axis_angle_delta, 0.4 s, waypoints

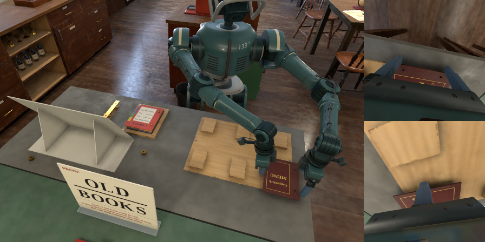R 553 125 21, 4 15 -99, -96 29 0, 0. L 595 270 22, -2 -6 -100, 96 -28 0, 110. Base. Camera 1152 -177 820, -74 -2 -67, -3 100 1

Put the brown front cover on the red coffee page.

right position: 0.1 0.4 3.4; rotation: 0.93 -0.32 0.16 0.7
left position: 0.0 -0.5 3.3; rotation: -0.77 0.23 -0.60 1.0
